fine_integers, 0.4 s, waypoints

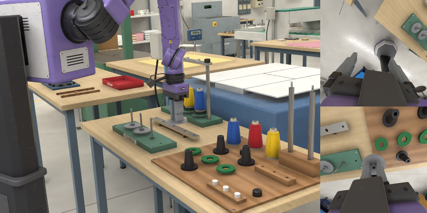R 373 -289 133, 0 0 -100, -42 -91 1, 19. L 360 330 364, 0 0 -100, 0 -100 0, 94. Base. Camera -784 -1088 534, 77 58 -25, 59 -81 -6
37273,-28935,13322,30612,-6818,-42,1900,36043,32995,36360,-31403,3,-10,9400,0,0,0

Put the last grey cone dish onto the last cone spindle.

42100,-14121,12768,30683,-6821,-62,1316,36032,32970,36359,-31416,3,-13,9400,-21,1,0
